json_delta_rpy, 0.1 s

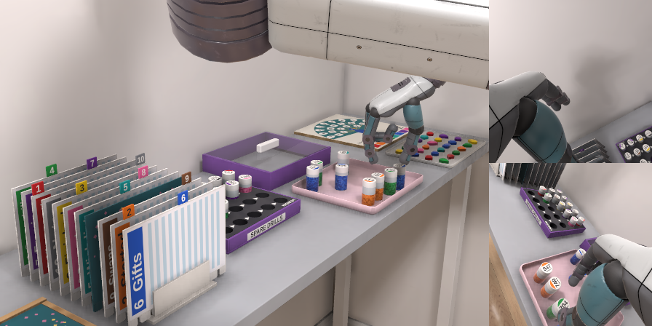R 648 -346 889, 1 0 -100, 85 53 0, 24, tips 21 27 153, 22 89 155, 9 54 93. L 831 66 1325, 0 0 -100, -100 0 0, 119, tips 22 14 152, 30 -130 154, 6 -130 154. Camera 145 890 1325, 54 -78 -33, -82 -57 0

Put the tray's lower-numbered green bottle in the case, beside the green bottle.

{"right": {"position": {"x": -0.7, "y": 0.1, "z": -0.2}}}
